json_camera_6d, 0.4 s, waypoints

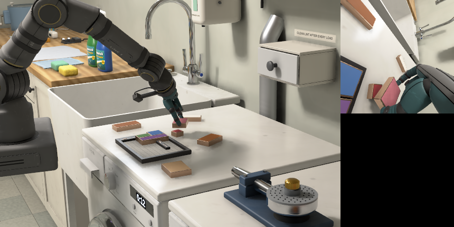R 28 18 1694, 40 89 19, 14 -27 95, 33, tips 13 8 105, 13 71 105, 5 37 55. Base. Camera 1373, -4 -96 -27
{"arm": {"position": [0.028, 0.018, 1.694], "rotation": [-0.904, 0.356, 0.237, 0.142, -0.271, 0.952], "gripper": 0.033, "thumb": [0.013, 0.008, 0.105], "index": [0.013, 0.071, 0.105], "middle": [0.005, 0.037, 0.055]}, "base": [0.000, 0.000, 0.000]}

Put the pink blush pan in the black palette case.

{"arm": {"position": [-0.054, 0.028, 1.647], "rotation": [-0.900, 0.432, -0.067, -0.192, -0.254, 0.948], "gripper": 0.018, "thumb": [0.013, 0.019, 0.104], "index": [0.013, 0.060, 0.105], "middle": [0.005, 0.038, 0.053]}, "base": [0.000, 0.000, 0.000]}
